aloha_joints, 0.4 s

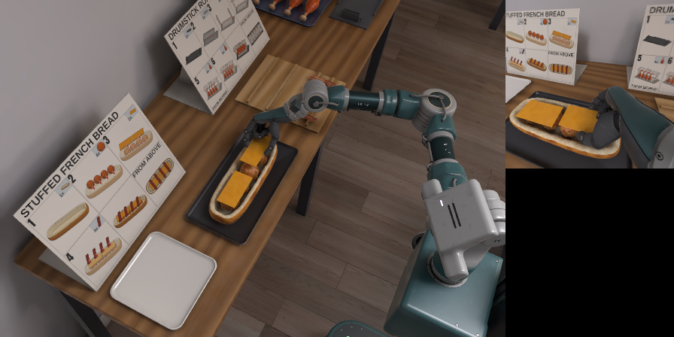R joints 85 71 -84 95 -75 43 -150, 597 -242 90, 0 61 -79, 100 0 0, 31, tips 15 15 125, 15 78 125, 6 44 72, -10 41 64, -21 39 58. Torso joints 595. Base. Camera 227 545 1212, 25 -52 -82, -88 -47 3
[1.491, 1.240, -1.466, 1.659, -1.302, 0.756, -2.620, 0.33, 0.015, 0.015, 0.125, 0.015, 0.078, 0.125, 0.006, 0.044, 0.072, -0.010, 0.041, 0.064, -0.021, 0.039, 0.058, 0.595, 0.000, 0.000, 0.000]

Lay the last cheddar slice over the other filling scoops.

[1.488, 1.237, -1.466, 1.660, -1.300, 0.754, -2.623, 0.17, 0.015, 0.019, 0.125, 0.015, 0.075, 0.125, 0.006, 0.044, 0.071, -0.010, 0.041, 0.063, -0.021, 0.039, 0.058, 0.595, 0.000, 0.000, 0.000]
